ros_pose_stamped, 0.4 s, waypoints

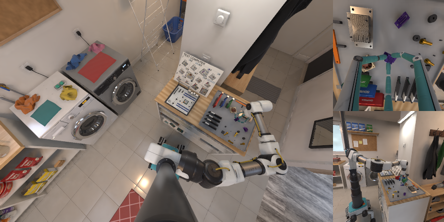R 567 -493 63, 1 0 -100, -81 59 0, 18, tips 0 -12 197, 16 7 199, -15 9 199. Base. Camera 37 8 1059, 33 14 -93, 37 -93 -1
pose: {position: {x: 0.5670, y: -0.4930, z: 0.0626}, orientation: {x: -0.455, y: 0.891, z: -0.001, w: 0.003}}
gripper: {position: 0.0182}
thumb: {thumb_x: 0.0000, thumb_y: -0.0118, thumb_z: 0.1975}
index: {index_x: 0.0156, index_y: 0.0072, index_z: 0.1994}
middle: {middle_x: -0.0152, middle_y: 0.0085, middle_z: 0.1994}
base: {forward: 0.0000, left: 0.0000, turn_left: 0.000}

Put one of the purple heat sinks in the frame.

pose: {position: {x: 0.5691, y: -0.3253, z: 0.0944}, orientation: {x: -0.503, y: 0.864, z: 0.007, w: 0.001}}
gripper: {position: 0.0033}
thumb: {thumb_x: 0.0000, thumb_y: 0.0027, thumb_z: 0.1925}
index: {index_x: -0.0145, index_y: -0.0041, index_z: 0.1869}
middle: {middle_x: 0.0135, middle_y: -0.0041, middle_z: 0.1873}
